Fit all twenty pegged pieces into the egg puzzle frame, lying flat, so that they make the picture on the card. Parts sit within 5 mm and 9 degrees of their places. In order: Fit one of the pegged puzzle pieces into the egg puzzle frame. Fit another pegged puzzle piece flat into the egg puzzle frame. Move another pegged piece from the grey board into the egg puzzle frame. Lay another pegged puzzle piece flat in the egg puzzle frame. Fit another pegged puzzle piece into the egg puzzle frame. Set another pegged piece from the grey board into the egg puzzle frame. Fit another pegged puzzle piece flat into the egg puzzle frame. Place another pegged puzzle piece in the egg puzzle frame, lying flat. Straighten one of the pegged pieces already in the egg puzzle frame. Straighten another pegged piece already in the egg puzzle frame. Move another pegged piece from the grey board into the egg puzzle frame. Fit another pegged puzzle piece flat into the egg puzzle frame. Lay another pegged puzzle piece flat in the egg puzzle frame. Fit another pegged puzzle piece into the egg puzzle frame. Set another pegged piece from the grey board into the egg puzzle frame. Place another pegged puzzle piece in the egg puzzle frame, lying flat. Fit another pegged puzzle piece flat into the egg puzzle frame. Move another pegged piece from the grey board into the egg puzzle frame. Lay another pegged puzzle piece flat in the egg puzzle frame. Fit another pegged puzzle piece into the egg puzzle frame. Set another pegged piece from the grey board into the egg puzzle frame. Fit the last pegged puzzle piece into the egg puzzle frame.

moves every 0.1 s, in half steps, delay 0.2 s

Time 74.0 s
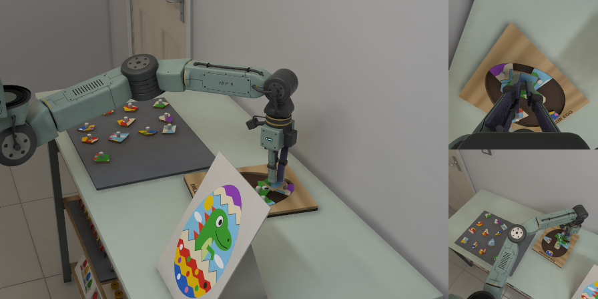C528 R540719623499600500448499415009e455665650

hold
R500502500
hold
R500500500
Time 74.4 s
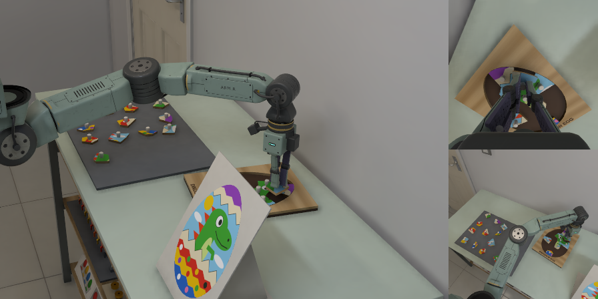C528 R541722623500600500450500413009e455667650

hold
hold
hold
R497500501
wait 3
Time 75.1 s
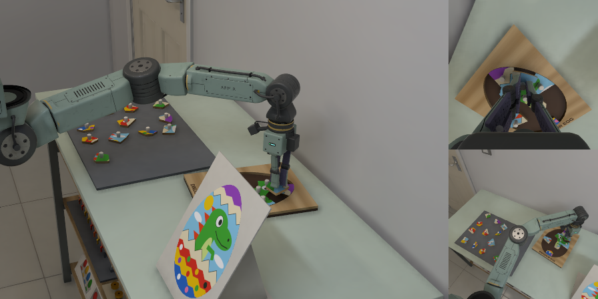C528 R541722623500600500450500413009e455667650

R501516498e497500501
R500530500
R500532500
R500526500
